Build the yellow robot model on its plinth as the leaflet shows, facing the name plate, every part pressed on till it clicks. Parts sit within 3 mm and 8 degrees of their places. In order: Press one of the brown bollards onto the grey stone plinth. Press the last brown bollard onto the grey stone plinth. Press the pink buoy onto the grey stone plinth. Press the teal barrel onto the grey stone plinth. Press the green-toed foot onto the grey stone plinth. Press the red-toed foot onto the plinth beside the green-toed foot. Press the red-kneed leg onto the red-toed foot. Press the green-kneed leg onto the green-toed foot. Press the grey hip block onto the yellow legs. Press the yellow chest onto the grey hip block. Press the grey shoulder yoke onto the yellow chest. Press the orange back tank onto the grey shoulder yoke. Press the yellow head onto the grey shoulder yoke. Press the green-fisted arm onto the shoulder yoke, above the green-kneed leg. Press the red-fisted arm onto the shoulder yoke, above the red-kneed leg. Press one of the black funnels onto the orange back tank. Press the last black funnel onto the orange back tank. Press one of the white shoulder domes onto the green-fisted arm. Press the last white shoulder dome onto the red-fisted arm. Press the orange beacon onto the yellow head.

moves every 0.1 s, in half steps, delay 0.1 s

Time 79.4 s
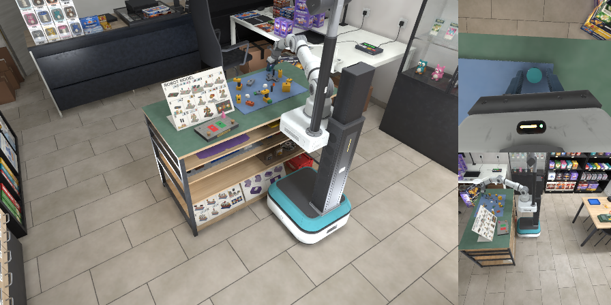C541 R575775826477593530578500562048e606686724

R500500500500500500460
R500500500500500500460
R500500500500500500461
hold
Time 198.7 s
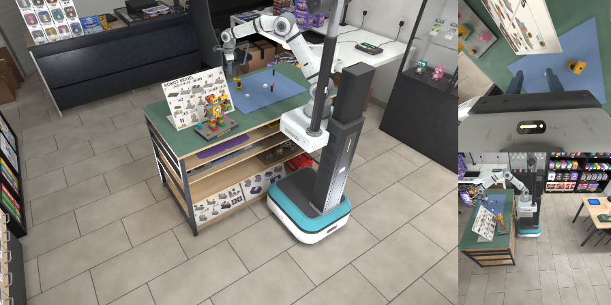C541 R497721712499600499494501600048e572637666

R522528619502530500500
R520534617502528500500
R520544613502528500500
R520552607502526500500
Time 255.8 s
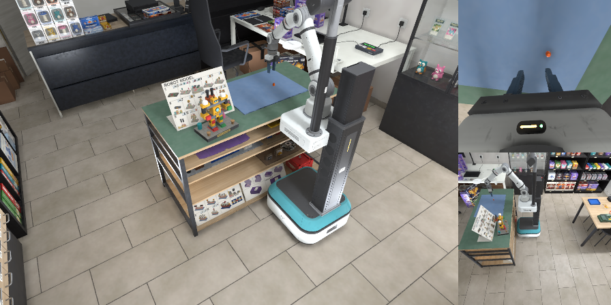C541 R571747756499600500572501569045e601633685

R530572540
R517558521
R506534508
hold
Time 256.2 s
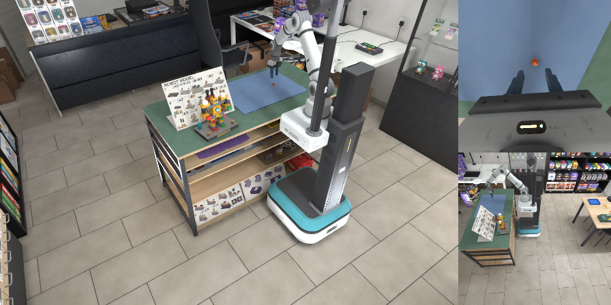C541 R577761763500600500575500566045e601642696

hold
hold
R500500500
R500510500500502500491
R500528500
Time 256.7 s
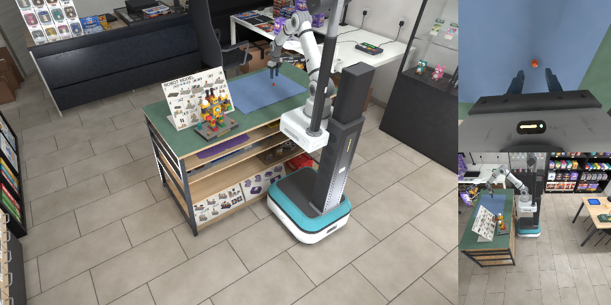C541 R577761763500600500575500566045e601643696

R500550498
R500564498500500502500
R500564500
R500552500
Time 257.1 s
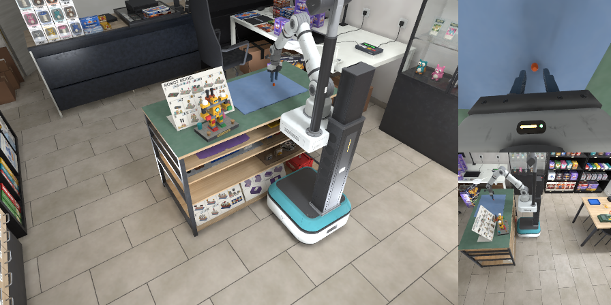C541 R577770763500600500575500566036e600647700

R500536500
hold
hold
hold
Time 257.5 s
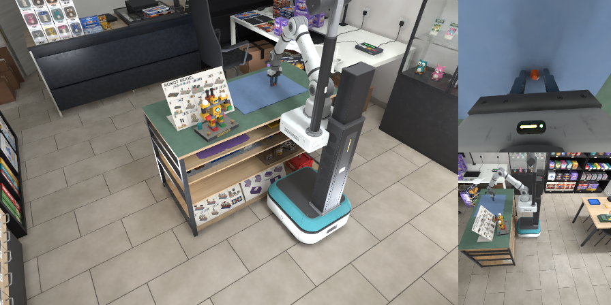C541 R577778763499600500575500566036e599651704

hold
R500500500500500500465
hold
hold
hold
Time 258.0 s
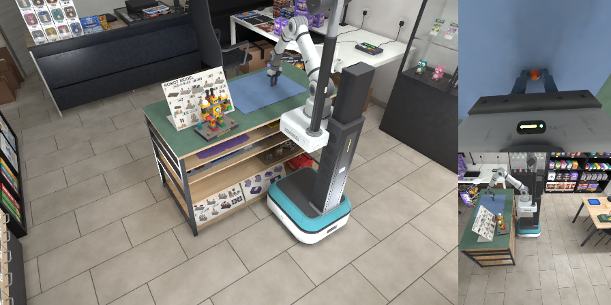C541 R577778763499600500575500566028e599651704

hold
hold
R500496500
R500474498
R498446496
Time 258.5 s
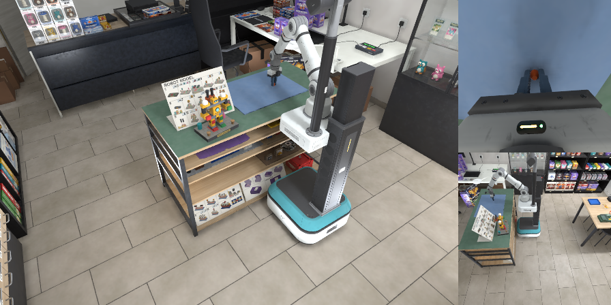C541 R577777763499600500575500566017e599650703

R489414483500498500500
R476396467
R459394446500494500500
R448402431500492500500
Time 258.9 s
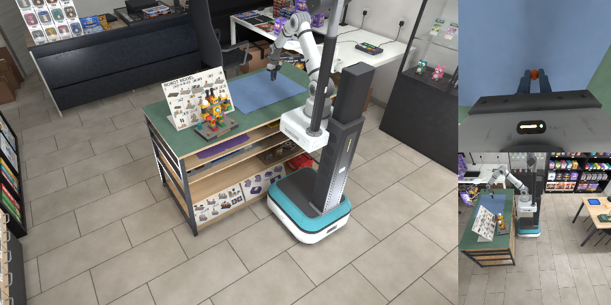C541 R574763760499600501575500566017e600642695

R438416419498492500500
R433426412498492500500
R429434408498490500500
R427440406500490500500
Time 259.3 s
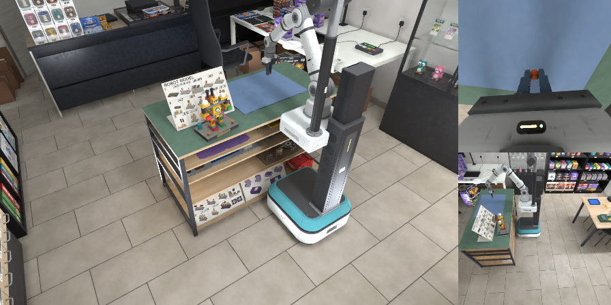C541 R563745745499600501571500570017e598631679

R425446402498490500500
R423450400498490500500
R421454402498490500500
R421458400500490500500
